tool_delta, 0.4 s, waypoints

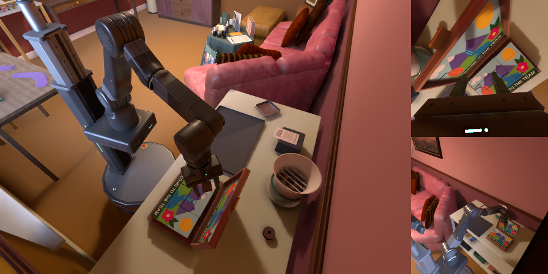R 4 589 288, 16 98 -9, -93 12 -34, 56. Base. Camera 768, 0 76 65, 100 0 0

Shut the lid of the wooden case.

R560458455507515424500 B500500500
